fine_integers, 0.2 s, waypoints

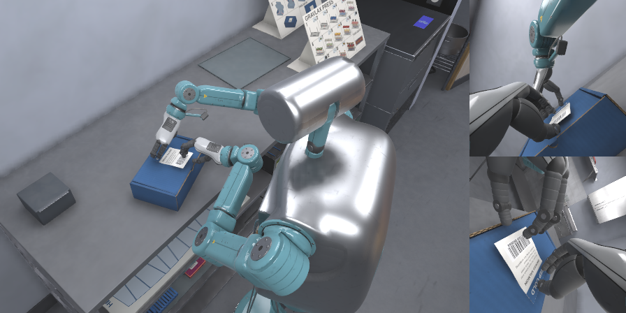R 562 -136 95, 35 10 -93, -4 99 9, 19, tips 12 30 123, 20 63 125, 5 67 125. L 453 -143 109, 65 3 -76, -76 -4 -65, 24, tips 15 -27 124, 21 -66 125, 4 -66 125. Base. Camera 14 615 1040, 24 -64 -73, -93 -37 2
56247,-13565,9506,-309,27759,1397,1945,1235,3039,12299,2044,6306,12475,457,6661,12519,45270,-14306,10913,-18505,17679,-6493,2400,1534,-2723,12432,2072,-6639,12499,437,-6607,12520,0,0,0

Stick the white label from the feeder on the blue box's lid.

56305,-13675,8399,-358,27876,1437,2299,1535,2824,12399,2062,6573,12557,460,6593,12524,44018,-10839,14567,-18479,17666,-6507,2478,1509,-2700,12448,2118,-6656,12547,340,-6629,12508,-2,-63,1
